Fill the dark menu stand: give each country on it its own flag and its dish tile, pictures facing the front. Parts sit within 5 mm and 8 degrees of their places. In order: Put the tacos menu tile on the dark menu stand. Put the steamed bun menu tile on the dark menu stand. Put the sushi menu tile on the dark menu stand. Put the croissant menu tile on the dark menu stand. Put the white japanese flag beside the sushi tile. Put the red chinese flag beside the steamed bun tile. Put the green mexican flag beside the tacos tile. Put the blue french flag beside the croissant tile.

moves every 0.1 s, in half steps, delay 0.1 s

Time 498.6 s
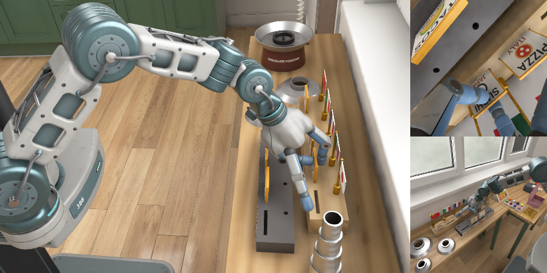C541 R538665408546589499587454485001t500507646i624500637m500526658r371500633e451569386

Rm500491498
Rt500502499m500491497
Rm500490497
R500490500t500503498m500491496
R500472500
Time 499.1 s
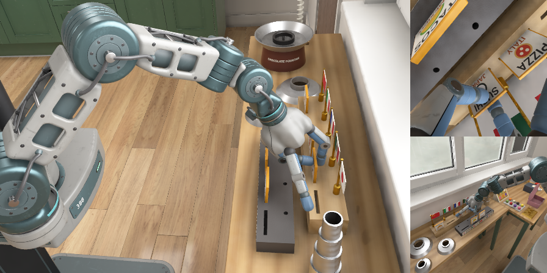C541 R538665408547589499587454485000t500507647i624500637m500524658r371500633e451569386

R493460511
R476460531501502497500
R457470558
R441478578499502496500
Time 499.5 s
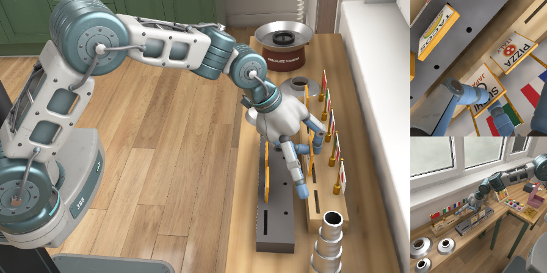C541 R535657412547588500587453484000t500507647i624500637m500524658r371500633e447566386

R437482592499500496500
R437484598
R444496594
R451518585e488514548
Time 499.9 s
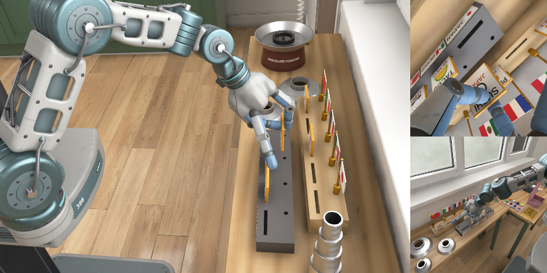C541 R522654431549587499586451484000t500507647i624500637m500524658r371500633e440562394

R465534562
R483538531
R495530510
hold
